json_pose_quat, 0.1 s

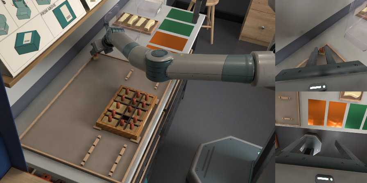R 482 -203 261, 0 0 -100, 0 -100 0, 128. L 907 74 54, 59 -34 -73, -50 -87 0, 29. Base. Camera 251 1202 953, 25 -70 -66, -91 -40 8
{"right": {"position": [0.482, -0.203, 0.261], "rotation": [0.000, -1.000, 0.000, 0.001], "gripper": 0.128}, "left": {"position": [0.907, 0.074, 0.054], "rotation": [0.093, 0.899, -0.241, 0.354], "gripper": 0.029}, "base": [0.000, 0.000, 0.000]}

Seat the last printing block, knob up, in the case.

{"left": {"position": [0.907, 0.074, 0.055], "gripper": 0.000}}
